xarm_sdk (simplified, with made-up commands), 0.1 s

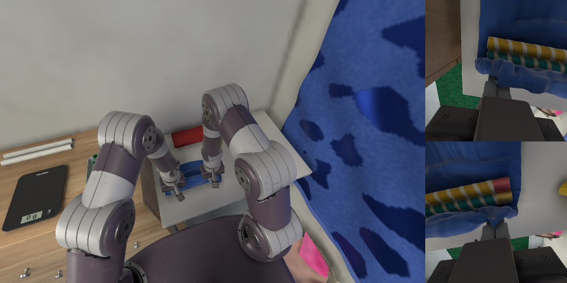R 360 -151 65, -1 0 -100, -2 -100 0, 6. L 360 24 66, 1 6 -100, -3 -100 -6, 6. Base. Head -20 52. Camera 13 -27 825, 58 -21 -79, -34 -94 0
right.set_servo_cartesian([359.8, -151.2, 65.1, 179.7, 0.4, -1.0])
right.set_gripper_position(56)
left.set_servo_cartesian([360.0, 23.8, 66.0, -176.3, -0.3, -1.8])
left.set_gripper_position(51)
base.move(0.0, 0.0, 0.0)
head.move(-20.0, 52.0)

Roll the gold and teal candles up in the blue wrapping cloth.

right.set_servo_cartesian([363.7, -158.4, 69.2, 179.7, 2.6, -1.0])
right.set_gripper_position(23)
left.set_servo_cartesian([365.0, 30.8, 70.7, -174.9, 1.7, -1.6])
left.set_gripper_position(22)
